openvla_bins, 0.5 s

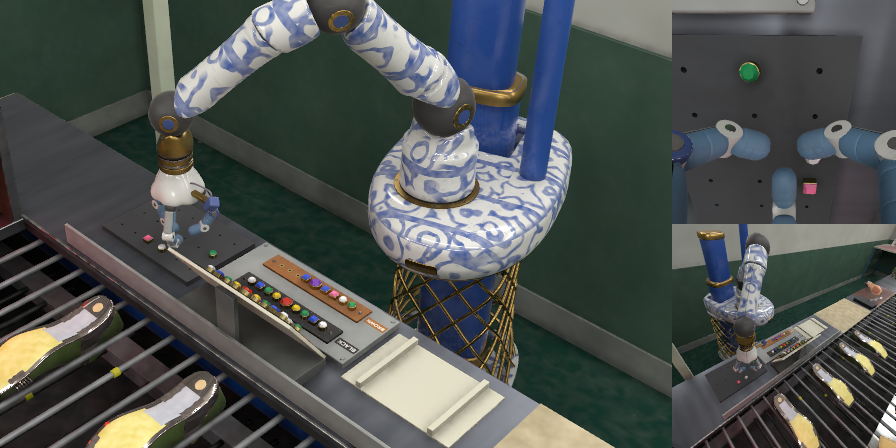R -274 22 1765, -2 80 60, -95 16 -25, 23, tips 0 -19 132, 17 10 133, -17 10 133. Base. Camera 1068, 2 -82 -57

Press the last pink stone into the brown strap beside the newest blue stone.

81 116 144 129 127 131 41 128 128 128 128 128 128 128 128 128 128 128 128
